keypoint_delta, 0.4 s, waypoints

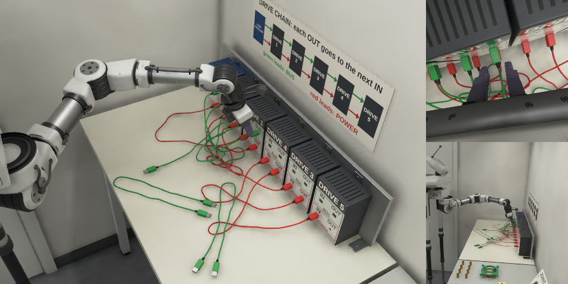R 115 917 1062, 34 93 16, 42 0 -91, 27. Base. Camera 1053, 1 68 74, 100 -1 0

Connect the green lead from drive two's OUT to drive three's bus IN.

R440503516535500475482500434 B500500500
